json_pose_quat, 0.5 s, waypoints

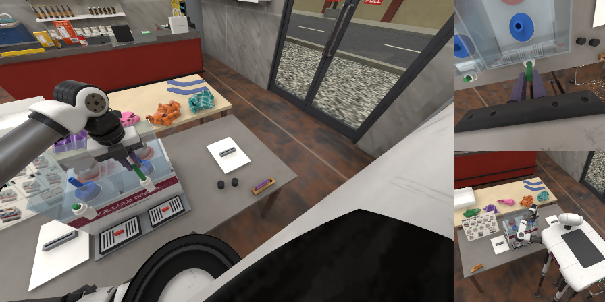R 631 69 359, 1 0 -100, 0 -100 0, 14. Base. Camera 238 -40 741, 58 -34 -74, -51 -86 0
{"arm": {"position": [0.631, 0.069, 0.359], "rotation": [0.002, -1.000, -0.001, -0.003], "gripper": 0.014}, "base": [0.000, 0.000, 0.000]}

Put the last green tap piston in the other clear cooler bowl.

{"arm": {"position": [0.631, 0.069, 0.344], "gripper": 0.000}}
